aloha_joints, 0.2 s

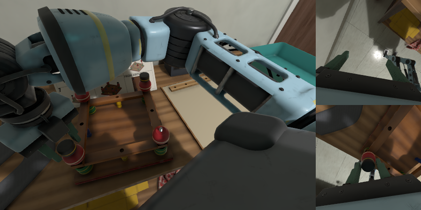R joints 127 11 -87 97 -82 93 62, 448 17 156, 0 0 -100, 41 -91 -1, 44. L joints -16 72 69 118 89 -115 12, 303 547 156, 0 0 -100, 0 -100 0, 110. Torso joints 366. Base. Head -39 47. Camera 191 -50 467, 53 -43 -73, -63 -78 0
[-0.278, 1.255, 1.203, 2.061, 1.547, -2.003, 0.213, 1.00, 2.220, 0.197, -1.513, 1.701, -1.435, 1.631, 1.088, 0.40, 0.366, 0.000, 0.000, 0.000, -0.679, 0.819]

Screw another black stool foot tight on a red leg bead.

[-0.277, 1.256, 1.204, 2.060, 1.548, -2.004, 0.214, 1.00, 2.200, 0.195, -1.490, 1.701, -1.451, 1.652, 0.606, 0.40, 0.366, 0.000, 0.000, 0.000, -0.678, 0.819]
